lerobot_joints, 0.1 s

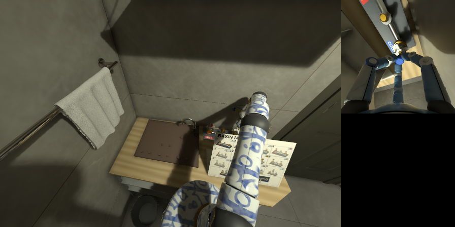R joints 17 66 -15 43 15 74 29, 650 -235 158, -1 1 -100, 55 -83 -2, 14, tips 0 -11 146, 15 9 146, -13 8 146. Torso joints 526. Base. Camera 20 165 833, 70 13 -71, 18 -98 0
{"j1.pos": 16.6, "j2.pos": 65.6, "j3.pos": -14.8, "j4.pos": 43.0, "j5.pos": 14.5, "j6.pos": 73.6, "j7.pos": 29.1, "grip.pos": 10, "thumb_x.pos": 0.0, "thumb_y.pos": -11.5, "thumb_z.pos": 145.9, "index_x.pos": 15.5, "index_y.pos": 8.7, "index_z.pos": 146.3, "middle_x.pos": -13.3, "middle_y.pos": 8.0, "middle_z.pos": 145.9, "t1.pos": 525.6, "forward.pos": 0.0, "left.pos": 0.0, "turn_left.pos": 0.0}

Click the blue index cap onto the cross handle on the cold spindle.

{"j1.pos": 17.1, "j2.pos": 66.6, "j3.pos": -14.8, "j4.pos": 41.9, "j5.pos": 14.5, "j6.pos": 73.5, "j7.pos": 28.8, "grip.pos": 0, "thumb_x.pos": 0.0, "thumb_y.pos": -3.8, "thumb_z.pos": 142.1, "index_x.pos": 4.3, "index_y.pos": 2.6, "index_z.pos": 140.5, "middle_x.pos": -2.6, "middle_y.pos": 2.6, "middle_z.pos": 140.9, "t1.pos": 525.6, "forward.pos": 0.0, "left.pos": 0.0, "turn_left.pos": 0.0}
